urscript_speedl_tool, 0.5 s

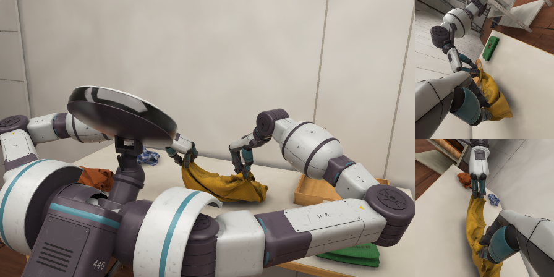R 139 521 1281, 7 99 14, -70 -5 71, 0, tips 21 45 154, 31 64 155, 6 62 155. L -73 509 1327, 18 83 53, -97 5 25, 0, tips 21 -44 154, 29 -64 155, 5 -63 154. Base. Camera 1487, 1 30 96, 100 -3 0

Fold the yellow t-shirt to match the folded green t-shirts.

speedl(in_tool([-0.066, 0.011, -0.147, 0.07, -0.14, -0.01]), a=5) # right
rq_move(255) # right
set_thumb([0.000, 0.000, 0.000]) # right
set_index([0.000, 0.000, 0.000]) # right
set_middle([0.000, 0.000, 0.000]) # right
speedl(in_tool([-0.147, 0.008, -0.069, -0.11, 0.03, -0.06]), a=5) # left
rq_move(255) # left
set_thumb([0.000, 0.000, 0.000]) # left
set_index([0.000, 0.000, 0.000]) # left
set_middle([0.000, 0.000, 0.000]) # left
set_base([0.000, 0.000, 0.000])
